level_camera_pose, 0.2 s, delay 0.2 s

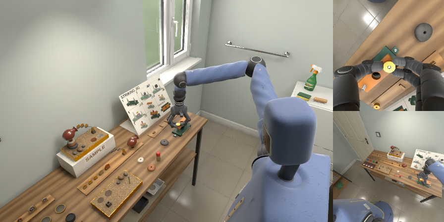R 79 924 1132, 0 100 0, -99 0 -12, 18, tips 0 -22 158, 15 18 160, -15 19 160. Base. Camera 995, 0 58 82, 100 0 0
R520731533500600500401500488018t500500500i500500500m500500500 B500500500

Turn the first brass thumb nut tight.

R519731533500600500418500558003t500509495i500492496m500492496
